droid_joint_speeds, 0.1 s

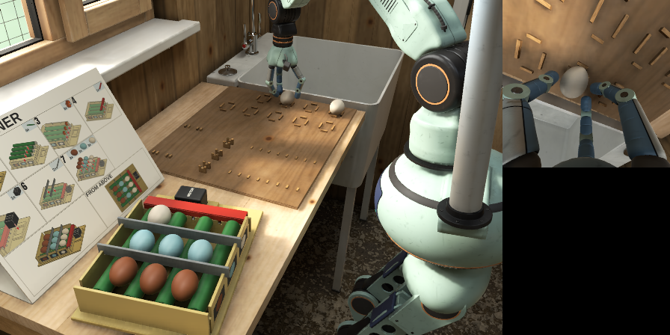R joints 35 43 86 6 46 -38, 457 -328 48, 0 1 -100, 100 -1 0, 41, tips 0 -54 147, 13 8 147, -14 8 147. Torso joints 291. Base. Camera -12 955 650, 34 -77 -55, -91 -41 0

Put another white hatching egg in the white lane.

[0.00, 0.02, -0.01, 0.00, -0.01, 0.00, 0.71, 0.000, 0.000, 0.000, 0.000, 0.000, 0.000, 0.000, 0.000, 0.000, 0.000, 0.000, 0.000, 0.00]
